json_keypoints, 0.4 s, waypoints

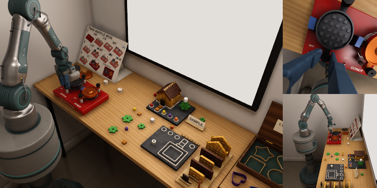R 393 202 101, 0 -1 -100, 16 -99 1, 24. Base. Camera -185 -1105 1139, 53 56 -63, 73 -68 0
{"arm": {"points": [393.1, 203.0, 221.5, 389.2, 223.7, 101.4, 396.2, 180.6, 101.6]}, "base": [0.0, 0.0, 0.000]}

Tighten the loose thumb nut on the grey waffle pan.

{"arm": {"points": [381.1, 205.7, 221.2, 391.2, 215.9, 101.1, 369.0, 195.0, 101.3]}, "base": [0.0, -0.1, 0.000]}
